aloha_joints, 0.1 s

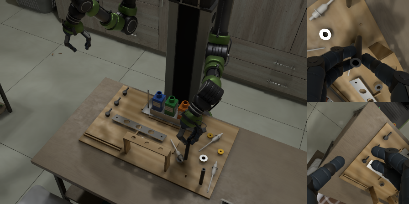R joints 11 13 127 -18 -110 -158, 475 -319 324, -10 10 -99, -71 69 14, 40, tips 0 -29 145, 12 28 147, -12 28 146. L joints 15 18 92 31 -76 127, 643 315 199, 15 5 -99, 79 -60 9, 6, tips 0 12 145, 12 -11 146, -12 -11 146. Torso joints 736. Base. Camera 1435 557 1298, -61 -31 -73, -46 89 1
[0.260, 0.315, 1.603, 0.536, -1.320, 2.215, 0.05, 0.000, 0.012, 0.145, 0.012, -0.011, 0.146, -0.012, -0.011, 0.146, 0.193, 0.221, 2.212, -0.313, -1.928, -2.751, 0.31, 0.000, -0.029, 0.145, 0.012, 0.028, 0.147, -0.012, 0.028, 0.146, 0.736, 0.000, 0.000, 0.000]

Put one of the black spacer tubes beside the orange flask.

[0.240, 0.207, 1.898, 0.528, -1.442, 2.295, 0.00, 0.000, 0.009, 0.144, 0.012, -0.008, 0.145, -0.012, -0.009, 0.146, 0.192, 0.222, 2.209, -0.313, -1.926, -2.750, 0.31, 0.000, -0.028, 0.145, 0.012, 0.028, 0.147, -0.012, 0.027, 0.146, 0.736, 0.000, 0.000, 0.000]
